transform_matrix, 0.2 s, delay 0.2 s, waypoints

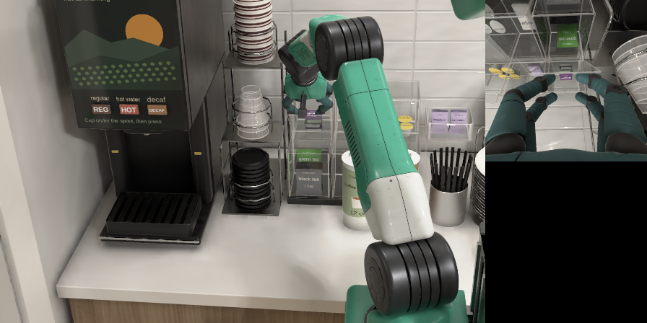R 273 -678 245, 0 -62 -78, 100 0 0, 30, tips 18 -23 147, 18 23 146, -18 23 147, -18 -23 147. Camera 125 1022 1091, 16 -85 -50, -99 -15 -6
matrix: 0.006 1.000 0.000 0.273 0.784 -0.004 -0.620 -0.678 -0.620 0.004 -0.784 0.245; gripper: 0.030; thumb: 0.018 -0.023 0.147; index: 0.018 0.023 0.146; middle: -0.018 0.023 0.147; ring: -0.018 -0.023 0.147

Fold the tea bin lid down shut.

matrix: 0.006 1.000 0.000 0.272 0.787 -0.005 -0.617 -0.645 -0.617 0.003 -0.787 0.198; gripper: 0.029; index: 0.018 0.023 0.147
